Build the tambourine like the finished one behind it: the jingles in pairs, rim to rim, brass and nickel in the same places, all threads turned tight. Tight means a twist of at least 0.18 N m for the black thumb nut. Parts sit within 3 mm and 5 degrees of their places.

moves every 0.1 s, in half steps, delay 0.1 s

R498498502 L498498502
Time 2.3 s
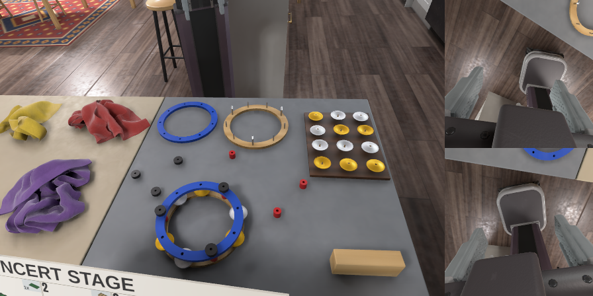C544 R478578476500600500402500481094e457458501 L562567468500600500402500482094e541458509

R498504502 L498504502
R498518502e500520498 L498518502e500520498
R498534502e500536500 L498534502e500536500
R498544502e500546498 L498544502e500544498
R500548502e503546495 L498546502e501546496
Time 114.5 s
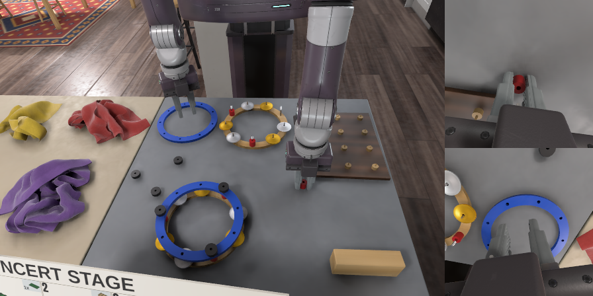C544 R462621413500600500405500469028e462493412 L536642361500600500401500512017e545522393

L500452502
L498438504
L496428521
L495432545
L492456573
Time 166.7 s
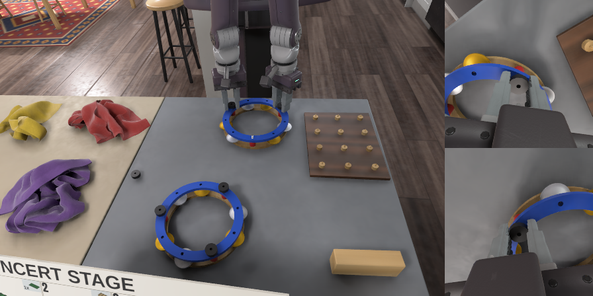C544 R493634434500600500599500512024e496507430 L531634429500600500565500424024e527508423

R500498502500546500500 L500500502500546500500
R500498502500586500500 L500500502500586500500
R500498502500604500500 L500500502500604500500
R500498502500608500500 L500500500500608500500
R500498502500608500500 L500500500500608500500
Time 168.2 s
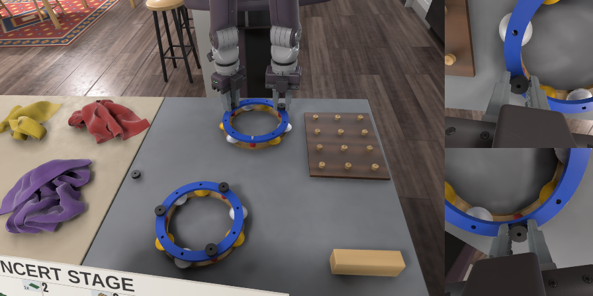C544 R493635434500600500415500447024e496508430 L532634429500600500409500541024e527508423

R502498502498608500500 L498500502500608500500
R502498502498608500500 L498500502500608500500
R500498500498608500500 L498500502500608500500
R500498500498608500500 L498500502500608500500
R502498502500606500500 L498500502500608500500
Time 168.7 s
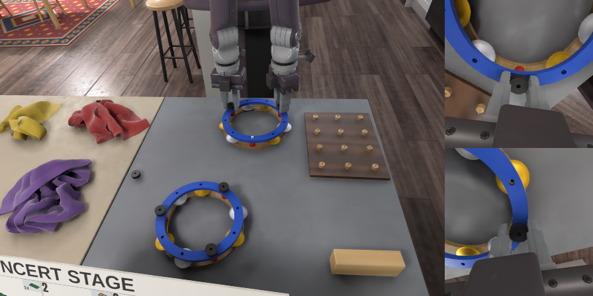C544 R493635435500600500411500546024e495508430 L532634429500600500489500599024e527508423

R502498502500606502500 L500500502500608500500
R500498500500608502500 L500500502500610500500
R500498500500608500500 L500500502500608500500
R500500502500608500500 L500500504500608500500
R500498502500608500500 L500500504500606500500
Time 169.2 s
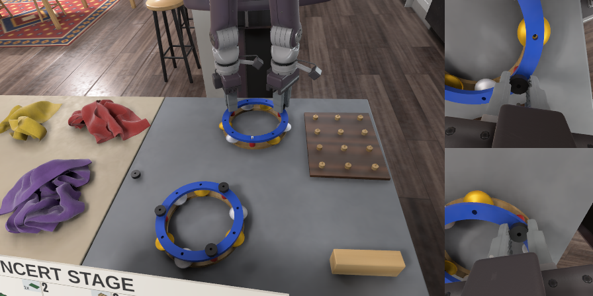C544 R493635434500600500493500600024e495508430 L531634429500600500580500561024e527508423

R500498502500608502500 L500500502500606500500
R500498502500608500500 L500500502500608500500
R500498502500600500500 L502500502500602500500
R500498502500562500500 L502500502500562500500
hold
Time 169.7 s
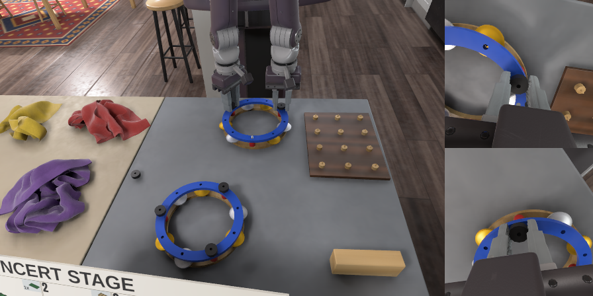C544 R493635434500600500577500563024e496508430 L531634429500600500595500470024e528508423

Re503500492 Le484504482
R500498502500500500500 L500500502500500500500
L500500502
hold
R500498502500500500510 L500500502500500500510
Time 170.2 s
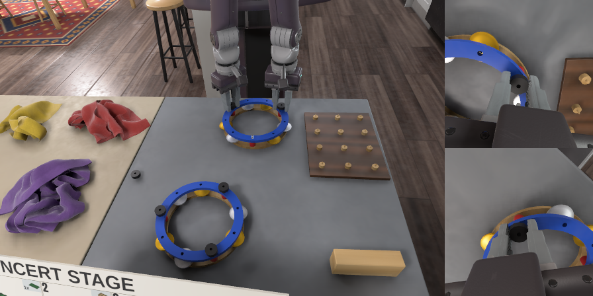C544 R493635434500600500580500560024e496508429 L531634429500600500594500466024e527508422

R500498502500500500508 L500500502500500500508
hold
hold
R498500502500492500500 L500498502500492500500
R500500502500454500500 L500498502500452500500
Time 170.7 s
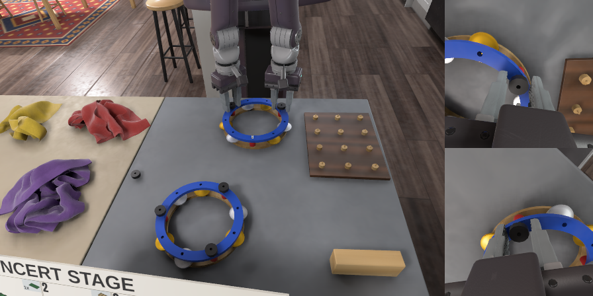C544 R493635434500600500578500562032e496508429 L531634429500600500595500468032e527508422

R500498502500416500500 L500498500500412500500
R500498502500398500500 L500498500500394500500
R500498502500394500500 L500498502500390500500
R500498502500394500500 L500498502500390500500
R500498502500394500500 L500498502500392498500
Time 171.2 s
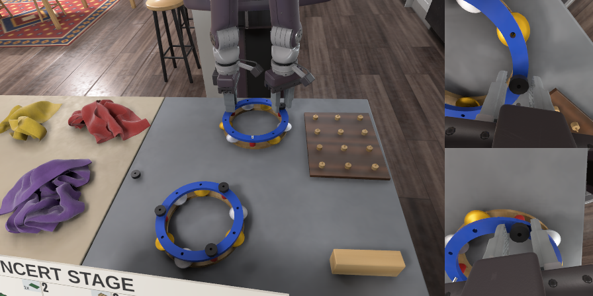C544 R493635435500600500498500600032e496508429 L532634429500600500581500559032e527508421

R500500502500394500500 L500500502500390498500
R500500500500394500500 L500500502500390500500
R500498500500394500500 L500498502500390500500
R500498502500394500500 L500498500500390500500
R500498502500394500500 L500498502500390500500
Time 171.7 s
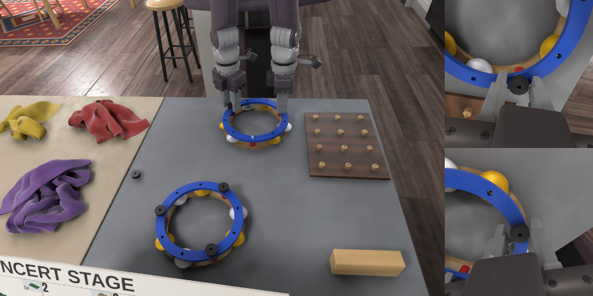C544 R493635434500600500414500551032e496508429 L531634429500600500489500599032e527508422

R500500502500394500500 L500498502500390500500
R500500502500394500500 L500500502500390500500
R500498502500394500500 L500500502500390500500
R500498502500394500500 L500498502500390500500
R500498502500394500500 L500498502500390500500
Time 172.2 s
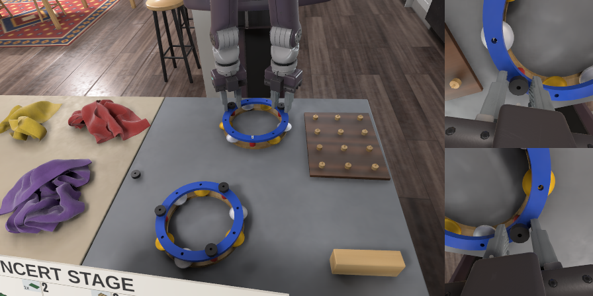C544 R493635435500600500411500454032e496508429 L531634429500600500408500540032e527508422

R500498502500396500500 L500500502500392500500
R500498500500394500500 L500500502500392500500
R500500500500394500500 L500498502500390500500
R500500502500396500500 L500498500500398500500
R500498502498396500500 L500498502500438500500
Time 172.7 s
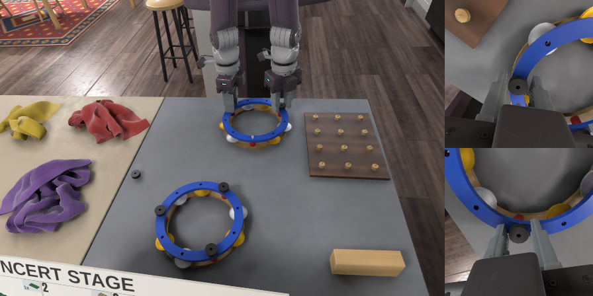C544 R493635435500600501491501400032e496508429 L531634429500600500418501443032e527508422

R500498502498400500500 L500498502498478500500
R500498502500438500500 Le492502487
R500500502500478500500
hold
R500498502500502500480 L500500502500500500481
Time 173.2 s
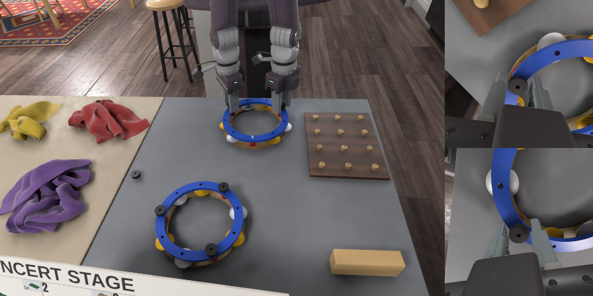C544 R493635434500600500538500408032e496508429 L531634429500600500424500435032e526508421

hold
hold
hold
R500498500500506500500 L500498502500508500500
R500498500500540500500 L500498502500542500500
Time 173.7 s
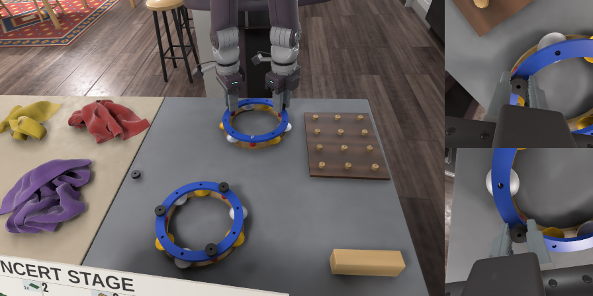C544 R493635435500600500536500407023e496508429 L531634429500600500423500437023e526508421

R500498502500578500500 L500498502500578500500
R500498502500594500500 L500498502500594500500
R500498502500598502500 L500498502500598500500
R500498502500598502500 L500498502500598500500
R500498502500598500500 L500498502500598500500
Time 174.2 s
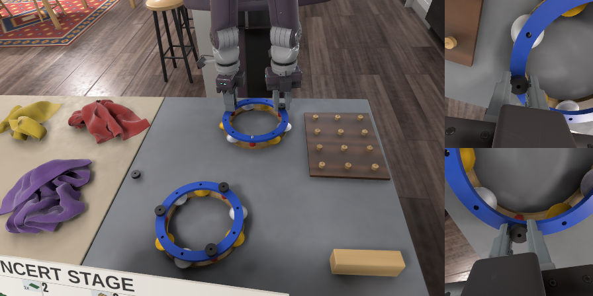C544 R493635435500600500454500411023e496508429 L532634429500600500401500516023e526508421

R500500502500596500500 L500498500500598500500
R500500500500596500500 L500500500500598500500
R500498500500598500500 L500498502500598500500
R500498502500598500500 L500498502500598500500
R500498502500598500500 L500498502500596500500
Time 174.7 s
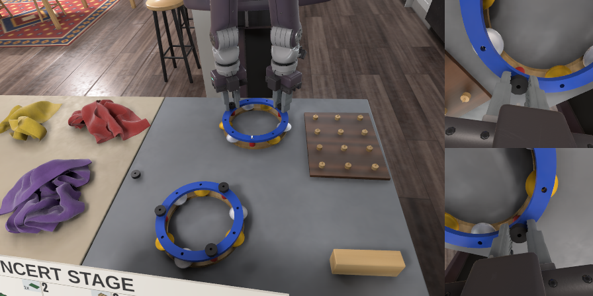C544 R493635435500600500401500484023e496508429 L532634429500600500455500589023e527508421

R500498502500596500500 L498498502500596500500
R500498500500598500500 L498498502500598500500
R500498500498592500500 L500498502500592500500
R502498498498558500500 L500498504500560500500
R502498498498522500500 L501498506
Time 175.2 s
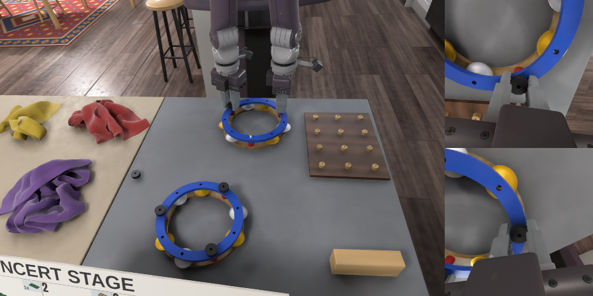C544 R493635435500600500419500559023e496508429 L531634428500600500531500595023e527508421

hold
hold
R502498496498502500515
hold
hold
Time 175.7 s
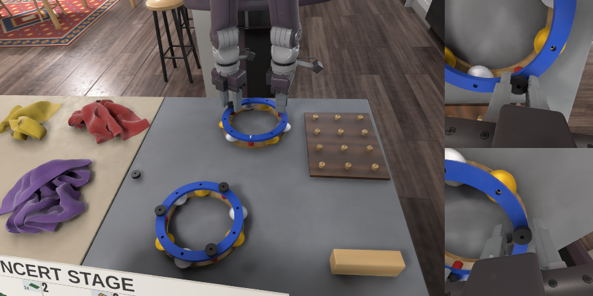C544 R493635434500600500420500561038e496508429 L531634429500600500533500594023e527508422

hold
R500490504
R500476504
R489470493500496500500
R469476473500488500500
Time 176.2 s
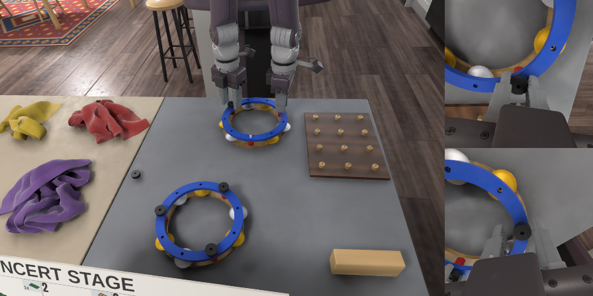C544 R493631434500600499420500560038e495504430 L531634429500600500533500594023e527508422

R447484456502484500500 Le493502493
R433494443502482500500
R424500436500482500500
R424500432498482502500
R424498432498482502500
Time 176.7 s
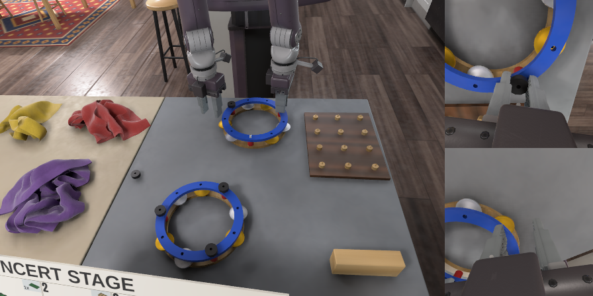C544 R474629418501600500411500546038e474502424 L531634429500600500533500594023e526508421

R424498432500482502500
R424498430500482500500
R422498428498482500500
R422500430498482500500
R422500432500484502500
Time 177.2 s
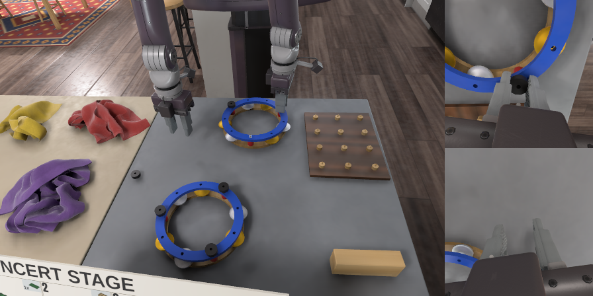C544 R453629399501600500405501530038e457505421 L531634429500600500533500594023e526508421

R422500432500484502500
R422500432498482502500
R424502430498482502500
R426506432498482500500
R440514446498482500500
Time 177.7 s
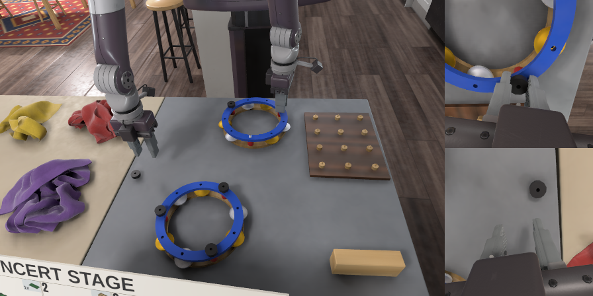C544 R431630380501600500401501514038e445516418 L531634429500600500533500594023e526508421

R464526470498482502500
R487524487498486502500
R498512496
hold
hold
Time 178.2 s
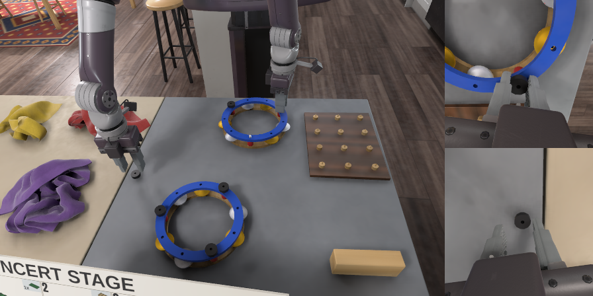C544 R426635376500600500400500504038e443523418 L531634429500600500533500594023e526508421

hold
R496512502
R492528505
R494534505
R498532502
R502522502
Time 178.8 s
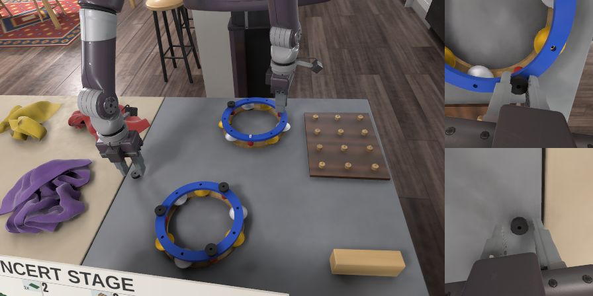C544 R425641377500600500400500504038e442531418 L531634429500600500533500594023e526508421

R502510502
hold
hold
R502498502500500500475
hold
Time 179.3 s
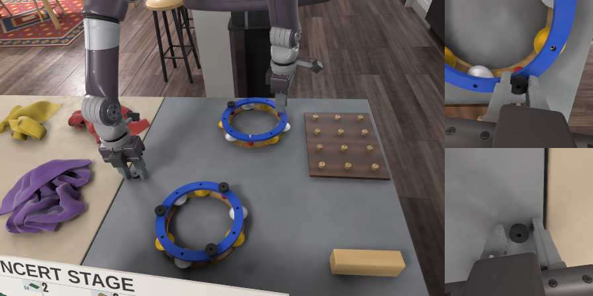C544 R425644377500600500400500504038e442532418 L531634429500600500533500594023e526508421

hold
hold
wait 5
R500484502
R500468502
R502448502
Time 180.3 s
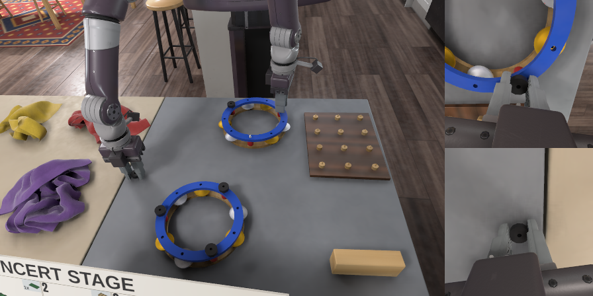C544 R425642377500600500400500504024e442529418 L531634429500600500533500594023e526508421

R504434502500498500500
R513420505502486500500e514444521
R527416509502472500500
R559440520502466500500
R587472524502466500500
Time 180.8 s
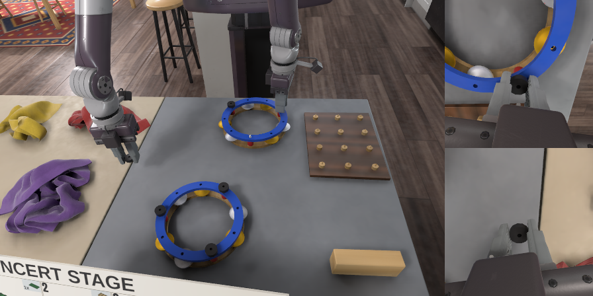C544 R429623378500600499400500491024e447512421 L531634429500600500533500594023e526508421

R602492527500466500500
R602498529500466500500
R602500529502466498500
R602500529502466498500
R602500531500466498500
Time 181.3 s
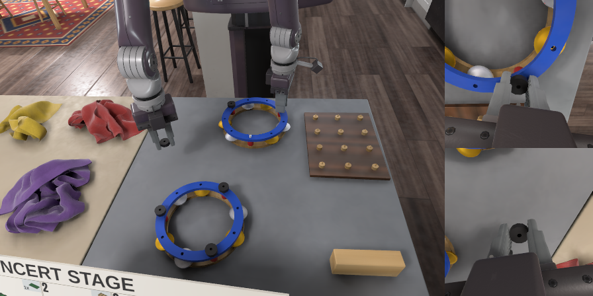C544 R456622385500600500409500460024e464505422 L531634429500600500533500594023e526508421

R602500529500466500500
R602498529500466500500
R600500529500468498500
R600500529502468498500
R602500529502466498500
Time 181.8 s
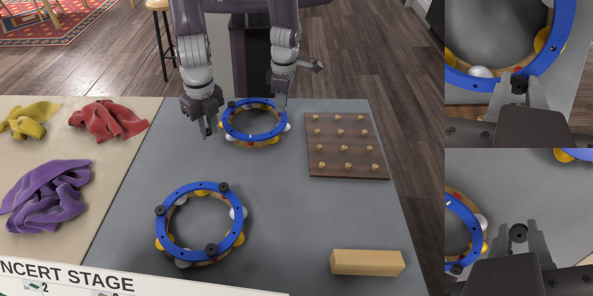C544 R483622392499600499425499433024e482502425 L531634429500600500533500594023e526508421

R602500527500466498500
R595502525500466498500
R571512520500466498500
R542518513500468498500
R519514508500480500500
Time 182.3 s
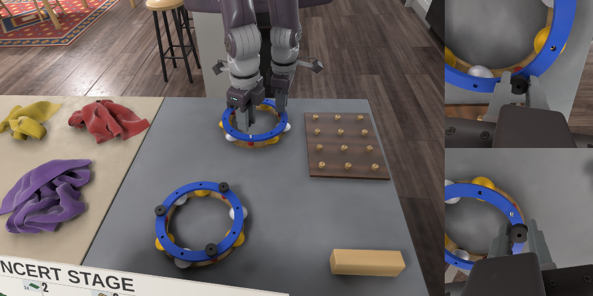C544 R506624398500600500450499413024e496504428 L532634429500600500533500594023e526508421

hold
hold
hold
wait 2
R498498500
hold
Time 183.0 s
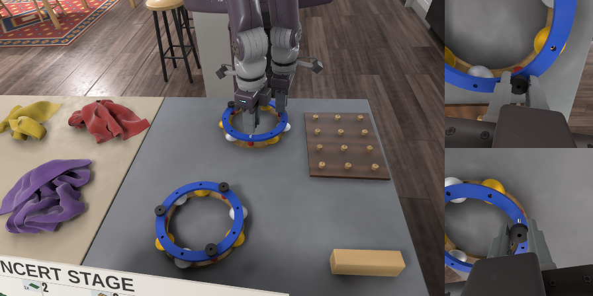C544 R507625398500600500455499411024e496505428 L531634429500600500533500594023e526508421

hold
hold
R495516507
R491532509
R493532507
R498524504500492500500
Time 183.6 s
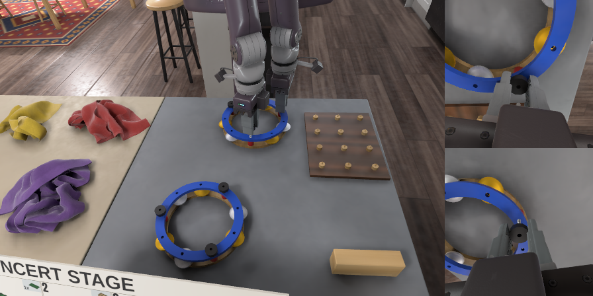C544 R506629399500600500455500411024e496509426 L531634429500600500533500594023e526508421

R500514502500460500500
R500506502500426500500
R500502502500410498500
R498502502500406500500
R498502502500406500500
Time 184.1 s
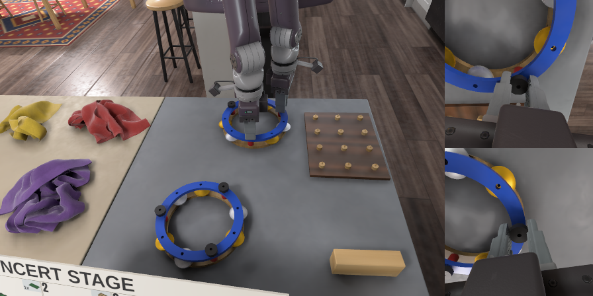C544 R506633399500600500510500401024e496511426 L531634429500600500533500594023e526508421

R500502500500406500500
R502500500500406500500
R502498502500408500500e497504508 Le502500498
R500498504500406498500
R498498504500406498500
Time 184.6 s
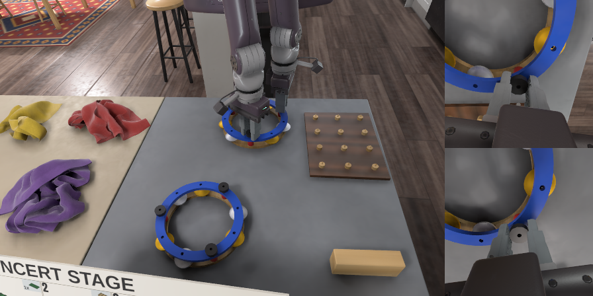C544 R506633399500600500584500446024e496512427 L532634429500600500533500594023e526508421

R498498504500406500500
R496500502500412500500
R498502502500446500500
R500506502
hold
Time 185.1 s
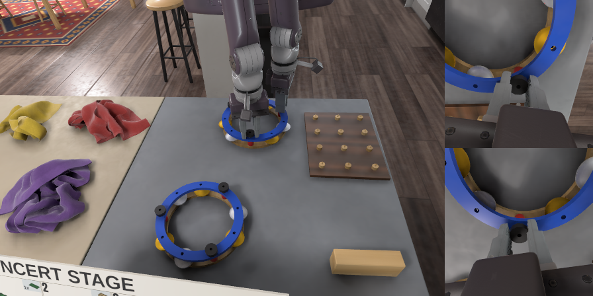C544 R506634399500600500599500512024e496513426 L531634429500600500533500594023e526508421

hold
R500502500
R500504500500508500500
R500504500500546500500
R500504500498586500500
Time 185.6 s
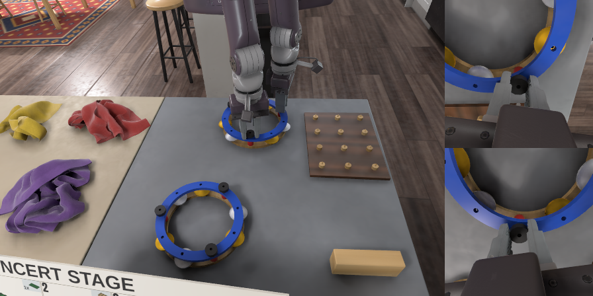C544 R506634399500600500600500498024e496513426 L531634429500600500533500594023e526508421

R500504500498606500500
R500504502500610500500
R500504502500610500500
R500504502500610500500
R500504502500610500500
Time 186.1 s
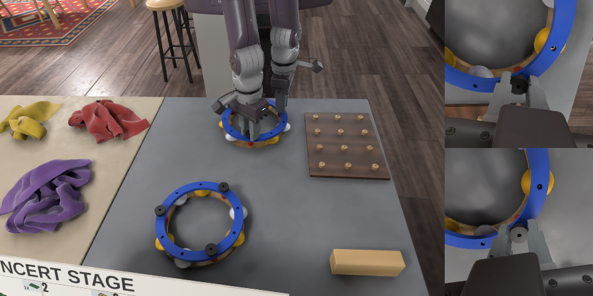C544 R506634399500600500551500414024e496513426 L531634429500600500533500594023e526508421

R500504502500610500500
R500504502500610500500
R500504500500610500500
R500504500500610500500
R500504500500610500500
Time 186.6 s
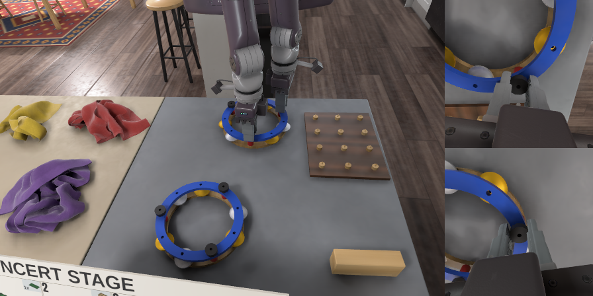C544 R506634399500600500453500412024e496513426 L531634429500600500533500594023e526508421

R500504500500610500500
R500504500500610500500
R500504500500610500500
R500504500500610500500
R500504500500610500500
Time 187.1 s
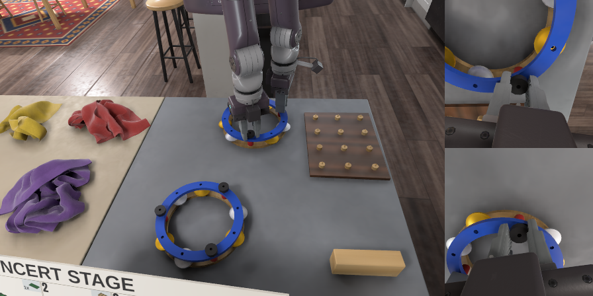C544 R506634399500600500400500495024e496513426 L531634429500600500533500594023e526508421

R500504500500610500500
R500504500500612500500
R500504500500610500500
R500504500500610500500
R500504502500610500500
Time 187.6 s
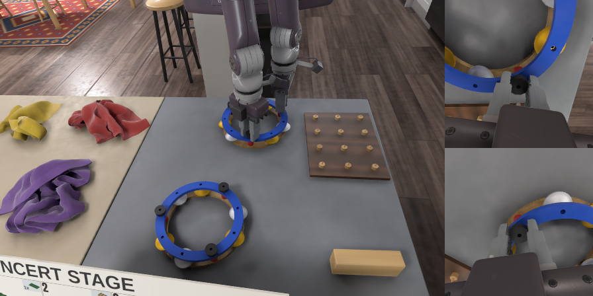C544 R506634399500600500444500583024e496513426 L531634429500600500533500594023e526508421

R500502502500610500500
R500502502500610500500
R500502502500610500500
R500502502500610500500
R500502502500610500500
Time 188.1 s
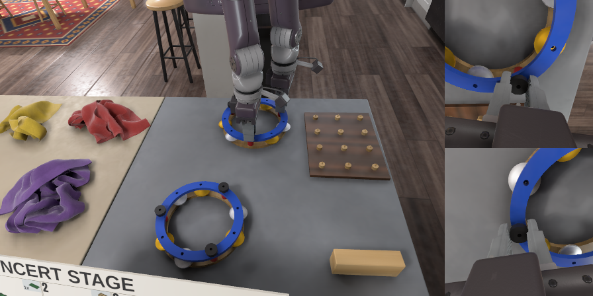C544 R506634399500600500542500591024e496513426 L531634429500600500533500594023e526508421

R500502502500602500500
R500502502500564500500
R500502502500524500500
hold
hold
